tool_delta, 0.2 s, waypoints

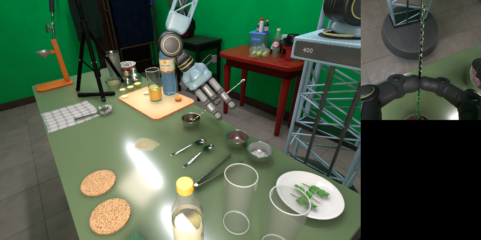R 113 386 771, 57 82 -1, 17 -13 -98, 0, tips 0 -12 159, 30 95 176, 0 7 160, -30 95 176. Camera 475, -3 51 86, 100 7 0

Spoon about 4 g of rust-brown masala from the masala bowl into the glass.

R501497519499479496500t500510495m500477480r500501499
